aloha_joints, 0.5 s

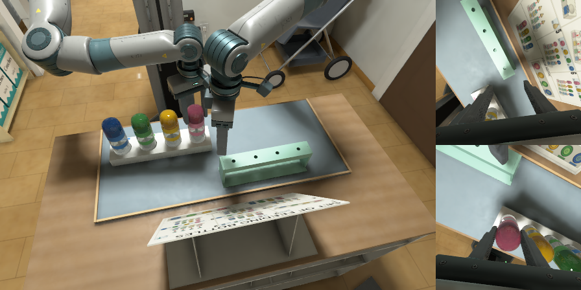R joints 65 2 -84 93 65 -96 66, 505 114 155, 0 0 -100, 38 -92 0, 56. L joints 91 32 -105 90 90 -75 -46, 659 184 222, 0 0 -100, 97 -23 0, 76. Torso joints 879. Base. Camera 1077 115 764, -59 8 -80, 12 99 1
[1.582, 0.560, -1.834, 1.570, 1.575, -1.310, -0.798, 0.60, 1.135, 0.037, -1.469, 1.630, 1.131, -1.670, 1.156, 0.44, 0.879, 0.000, 0.000, 0.000]

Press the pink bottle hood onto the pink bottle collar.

[1.581, 0.560, -1.835, 1.571, 1.573, -1.308, -0.796, 0.60, 1.152, 0.039, -1.469, 1.637, 1.150, -1.673, 1.163, 0.35, 0.881, 0.000, 0.000, 0.000]
